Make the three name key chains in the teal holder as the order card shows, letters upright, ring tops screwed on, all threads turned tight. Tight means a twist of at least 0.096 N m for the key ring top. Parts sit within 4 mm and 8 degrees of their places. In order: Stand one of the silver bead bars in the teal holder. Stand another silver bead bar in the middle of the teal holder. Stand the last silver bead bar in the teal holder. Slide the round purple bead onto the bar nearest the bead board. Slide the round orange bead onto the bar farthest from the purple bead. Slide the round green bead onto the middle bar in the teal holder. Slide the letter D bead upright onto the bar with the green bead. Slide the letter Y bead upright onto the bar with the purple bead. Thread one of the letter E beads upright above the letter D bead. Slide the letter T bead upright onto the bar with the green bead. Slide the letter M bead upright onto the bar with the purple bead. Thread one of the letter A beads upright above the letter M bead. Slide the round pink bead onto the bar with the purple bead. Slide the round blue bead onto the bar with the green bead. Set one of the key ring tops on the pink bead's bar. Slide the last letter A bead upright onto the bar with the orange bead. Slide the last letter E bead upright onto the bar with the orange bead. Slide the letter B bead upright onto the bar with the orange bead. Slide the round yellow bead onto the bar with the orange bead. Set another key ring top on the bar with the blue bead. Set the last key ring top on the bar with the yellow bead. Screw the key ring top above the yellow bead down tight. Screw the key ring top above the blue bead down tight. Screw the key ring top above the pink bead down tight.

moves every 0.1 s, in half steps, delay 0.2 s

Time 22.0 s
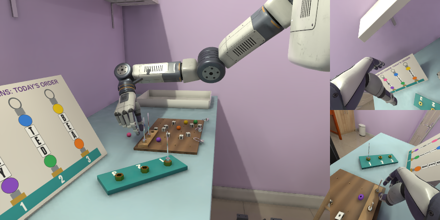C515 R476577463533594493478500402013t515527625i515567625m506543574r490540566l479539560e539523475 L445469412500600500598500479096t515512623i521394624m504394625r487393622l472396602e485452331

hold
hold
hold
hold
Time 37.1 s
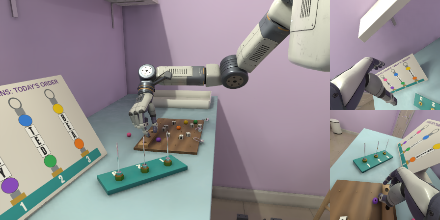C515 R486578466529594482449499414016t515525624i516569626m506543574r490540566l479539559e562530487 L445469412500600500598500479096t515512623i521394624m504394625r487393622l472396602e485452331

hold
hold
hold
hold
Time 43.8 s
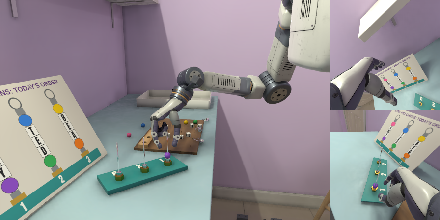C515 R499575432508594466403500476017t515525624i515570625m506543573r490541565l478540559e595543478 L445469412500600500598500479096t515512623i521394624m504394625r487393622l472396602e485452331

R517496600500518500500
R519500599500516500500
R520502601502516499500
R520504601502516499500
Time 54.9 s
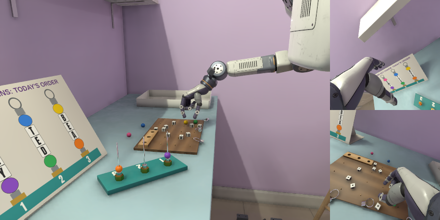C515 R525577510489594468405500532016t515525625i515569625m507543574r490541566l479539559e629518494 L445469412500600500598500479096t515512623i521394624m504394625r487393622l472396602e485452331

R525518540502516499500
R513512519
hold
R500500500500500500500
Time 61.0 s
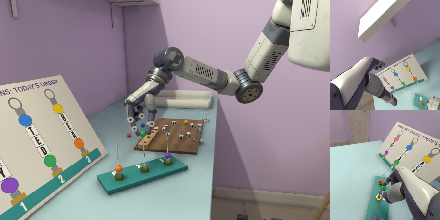C515 R483559413512592464405500469004t516534624i515561625m507545563r490543556l478542551e569541475 L445469412500600500598500479096t515512623i521394624m504394625r487393622l472396602e485452331

R500550500
R500558500
R500560500
R500550500
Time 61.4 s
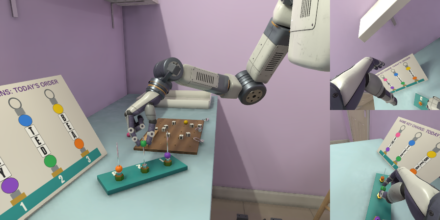C515 R483568412512592463405500469004t516534624i515561625m507545563r490543556l478542551e572543474 L445469412500600500598500479096t515512623i521394624m504394625r487393622l472396602e485452331

R502538499t500508498i501492498
R500520500t500503499i500497499
R500508500t500499500i500501500
R500502500t500497500i500503500
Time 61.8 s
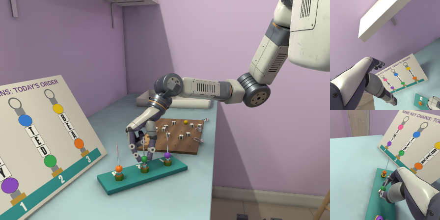C515 R483578412512592463405500469005t516533625i515561625m507545563r490543556l478542551e575544472 L445469412500600500598500479096t515512623i521394624m504394625r487393622l472396602e485452331

Rt500495500i500505500
Rt500491500i500508500m500499505r500498504l501498502
Rt500494500i500505500m499499506r500499504l501497504
Ri500502500m499501507r500498507l500499504
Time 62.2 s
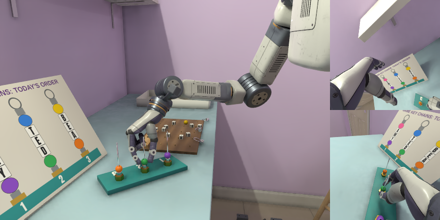C515 R483580412512592463405500469009t516530625i515565625m507545563r490543556l478542551e575544472 L445469412500600500598500479096t515512623i521394624m504394625r487393622l472396602e485452331

R499498503t500503500i500499500m499500508r500499507l501499507
R500484517500502500500t500508499i500495499m500500505r500499505l501499504
R501472538502508499500t500502500i500496500m500499503r500500503l501499503
R509472565502514499500t500504499i500496499r500500501
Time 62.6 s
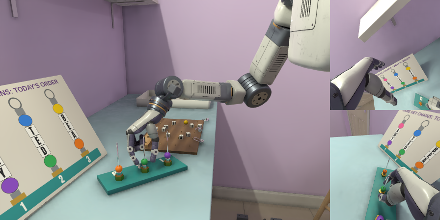C515 R483579413512592463405500469017t516525625i515570625m506544571r490540563l478540556e575544472 L445469412500600500598500479096t515512623i521394624m504394625r487393622l472396602e485452331

R519480587503518501500t499498500i499501500m500500501l500500501
R525488599503520501500i499500500
R526494601502518499500e557478541
R526498601502518499500
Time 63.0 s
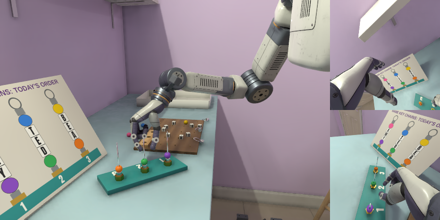C515 R484575423510592463403501476010t516530624i516566625m506543574r490540566l479539559e580541479 L445469412500600500598500479096t515512623i521394624m504394625r487393622l472396602e485452331

R526502601502518499500
R528504601502518499500
R529506602503518501500
R529508602503518501500
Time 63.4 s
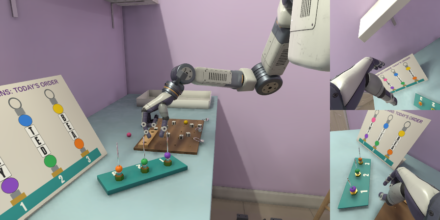C515 R490573447503593464400501492012t515528624i515567625m506543574r490540566l479539560e593536488 L445469412500600500598500479096t515512623i521394624m504394625r487393622l472396602e485452331

R530512602502518499500
R528516596502520499500
R525520587502520499500
R519524563502516499500
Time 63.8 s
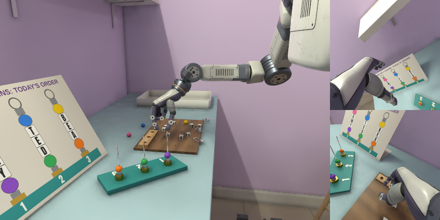C515 R497575469498594465400500505012t515528624i515567625m506543574r490540566l479539560e603528495 L445469412500600500598500479096t515512623i521394624m504394625r487393622l472396602e485452331

R512524540502512499500
R506516517
hold
R500500500
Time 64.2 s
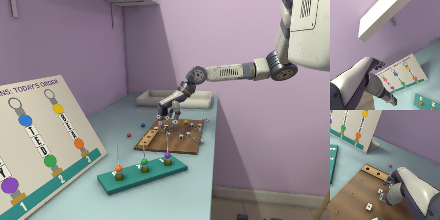C515 R501580484494594466402500518012t515528624i515567625m506543574r490540566l479539560e609525496 L445469412500600500598500479096t515512623i521394624m504394625r487393622l472396602e485452331

hold
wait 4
R500512494500502500500
R498526490
R498528490500502500500
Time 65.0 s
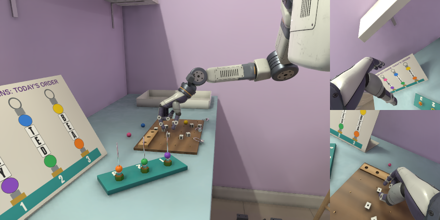C515 R501580484494594466402500518012t515528624i515567625m506543574r490540566l479539560e609525496 L445469412500600500598500479096t515512623i521394624m504394625r487393622l472396602e485452331

R497522492t500505500i500496500
R500514494
R501508496i500495500
Rt500504500i501495500
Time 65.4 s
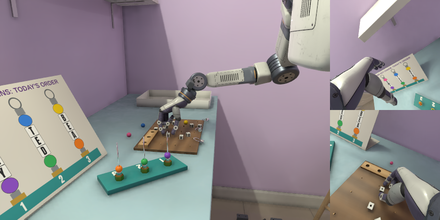C515 R500585482494594466402500520011t515529624i515566625m506543574r490540566l479539560e609528493 L445469412500600500598500479096t515512623i521394624m504394625r487393622l472396602e485452331

R500500500i501495500
Rt500504500i501495500
Rt500502499i500498499
R500498500t501507498i501493498m500500498r500500498l500500498
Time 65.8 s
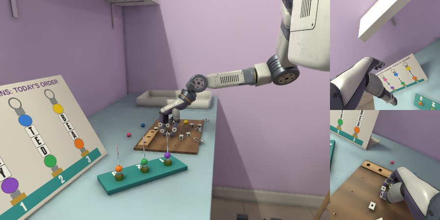C515 R501586482494594467402500520004t515533624i516560626m506543574r490540566l479539560e609529493 L445469412500600500598500479096t515512623i521394624m504394625r487393622l472396602e485452331

R500486500t501512496i501489496m500500497r500500497
R499472498t501512496i502488496m500500497l501500497
R495464485500492500500t501513496i502488496m500500497r500500497l501501497
R490460465500482500500m500500497r500500497
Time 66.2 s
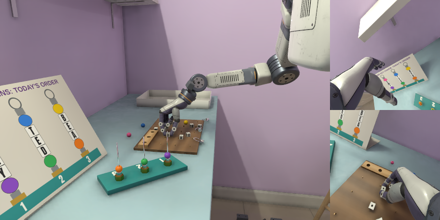C515 R500585482494594466402500520002t515534624i516559625m506544573r490540565l479539558e609528493 L445469412500600500598500479096t515512623i521394624m504394625r487393622l472396602e485452331

R483454440500476500500m500500497r500500497l500500498
R478452423500474500500m500500497r500500497l500500498
R476452409500472500500
R474454405498472501500m500500497r500501497l500501498e447520489
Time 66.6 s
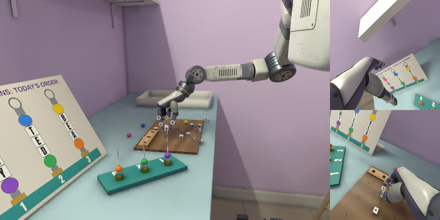C515 R499577475497594466400500509001t515535624i516559625m506544569r490540561l479540555e606526496 L445469412500600500598500479096t515512623i521394624m504394625r487393622l472396602e485452331

R473458401498472501500
R475460401500474500500m500500497l500501498
R475462401500474500500t502512496m500500497r499501499
R474464399498474501500
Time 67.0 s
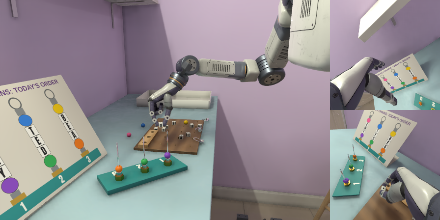C515 R493567454504594466401500488002t515535624i516559625m506544566r491541558l479540553e595530494 L445469412500600500598500479096t515512623i521394624m504394625r487393622l472396602e485452331

R472468399500472500500
R472470399500472500500m500501499r500501499l500501499
R473476403499472498500
R478486415499474498500
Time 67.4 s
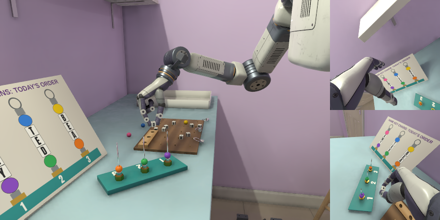C515 R488559433510594468405500469001t515535624i516559625m507544563r490542557l478541551e579534488 L445469412500600500598500479096t515512623i521394624m504394625r487393622l472396602e485452331

R483496434498480501500
R489506459498486501500
R495506481498492501500
hold
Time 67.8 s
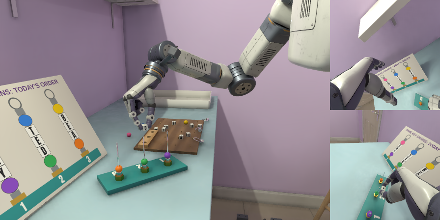C515 R483556415517594470412500452002t515535624i516559625m507545562r490542556l478542551e564536480 L445469412500600500598500479096t515512623i521394624m504394625r487393622l472396602e485452331

R500500500
hold
hold
hold
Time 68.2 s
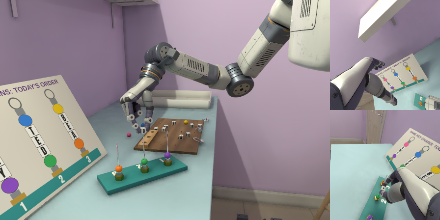C515 R483557412518594470414500449002t515535624i516559625m507545562r490542556l478542551e563536479 L445469412500600500598500479096t515512623i521394624m504394625r487393622l472396602e485452331

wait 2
R503506501500504500500
R503512501502508499500
R503516501502508499500
R502518499
R502526499
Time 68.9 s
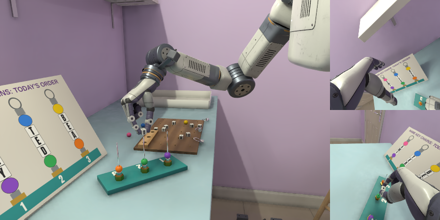C515 R483558413517594470413500451002t515535624i516559625m507545562r490542556l478542551e564537479 L445469412500600500598500479096t515512623i521394624m504394625r487393622l472396602e485452331

R500534500
R500548500
R500558500
R500554500
